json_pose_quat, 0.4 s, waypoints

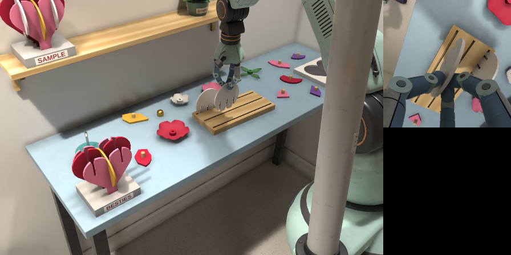R 489 -122 935, 0 0 -100, 100 -8 0, 1, tips 0 -12 145, 5 4 145, -7 5 144. Base. Camera -262 655 1545, 62 -52 -59, -64 -77 1
{"arm": {"position": [0.489, -0.122, 0.935], "rotation": [0.001, -0.736, -0.677, 0.002], "gripper": 0.001, "thumb": [0.000, -0.012, 0.145], "index": [0.005, 0.004, 0.145], "middle": [-0.007, 0.005, 0.144]}, "base": [0.000, 0.000, 0.000]}

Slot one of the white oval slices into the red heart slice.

{"arm": {"position": [0.489, -0.104, 0.985], "rotation": [0.002, -0.718, -0.696, 0.003], "gripper": 0.000, "thumb": [0.000, 0.000, 0.139], "index": [-0.006, -0.005, 0.137], "middle": [0.005, -0.003, 0.136]}}
